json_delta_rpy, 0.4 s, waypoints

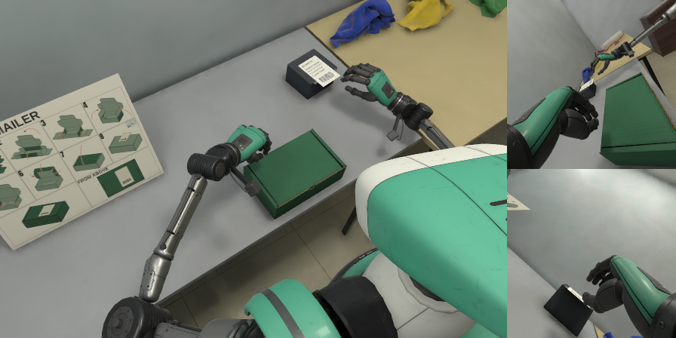R 612 -352 910, 83 37 -42, 33 29 90, 23, tips 15 30 124, 21 67 126, 4 69 125, -13 69 121, -27 72 109. L 494 3 939, 16 -37 -91, -37 83 -41, 0, tips 16 -40 123, 21 -55 124, 4 -56 124, -12 -58 122, -28 -60 109. Base. Camera 14 300 1777, 45 -26 -85, -47 -88 2

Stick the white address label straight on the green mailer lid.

{"right": {"position": {"x": 30.7, "y": 5.8, "z": -29.9}, "rotation": {"roll": 0.1, "pitch": 0.0, "yaw": 0.0}, "grip": 0.21, "thumb": {"thumb_x": -0.3, "thumb_y": 0.0, "thumb_z": 0.8}, "index": {"index_x": 0.0, "index_y": -2.5, "index_z": 0.0}, "middle": {"middle_x": 0.0, "middle_y": -4.2, "middle_z": -0.2}, "ring": {"ring_x": 0.0, "ring_y": -3.9, "ring_z": 0.0}, "little": {"little_x": 0.0, "little_y": -4.5, "little_z": 0.0}}, "left": {"position": {"x": 0.0, "y": 0.1, "z": -0.1}, "rotation": {"roll": 0.0, "pitch": -0.1, "yaw": 0.0}, "grip": 0.05, "thumb": {"thumb_x": -1.3, "thumb_y": 2.9, "thumb_z": 1.5}, "index": {"index_x": 0.0, "index_y": -2.4, "index_z": 0.4}, "middle": {"middle_x": 0.0, "middle_y": -1.2, "middle_z": 0.4}, "ring": {"ring_x": 0.0, "ring_y": -0.2, "ring_z": 0.1}, "little": {"little_x": 0.0, "little_y": 0.1, "little_z": 0.0}}, "base": {"forward": 0.1, "left": 0.0, "turn_left": 0.0}}
